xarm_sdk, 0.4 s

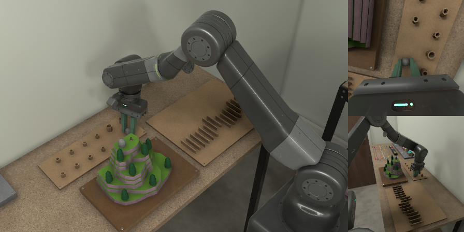R 656 152 17, -7 19 -98, 95 32 0, 21. Base. Camera -143 697 972, 53 -50 -68, -69 -72 -1
arm.set_servo_cartesian([655.7, 152.0, 17.4, -179.9, -11.8, 108.7])
arm.set_gripper_position(159)
base.move(0.0, 0.0, 0.0)

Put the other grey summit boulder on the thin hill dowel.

arm.set_servo_cartesian([634.2, 165.0, 70.6, -179.9, -11.7, 108.8])
arm.set_gripper_position(0)
